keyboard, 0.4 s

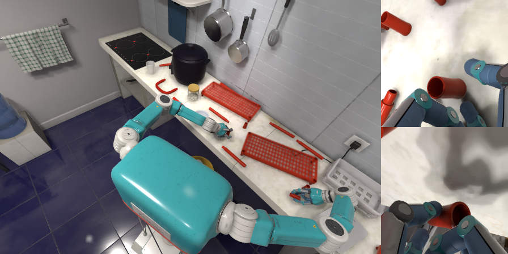R 631 981 347, -58 77 26, -42 -1 -91, 19, tips 0 -13 123, -17 0 79, 0 19 128, -33 0 123. L 308 981 761, 70 67 27, 36 0 -93, 57, tips 0 35 123, -17 0 79, 0 -35 123, -33 0 123. Base. Camera 1021, 5 78 63, 100 -6 0

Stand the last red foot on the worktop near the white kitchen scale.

R> f3 x15 L> x1
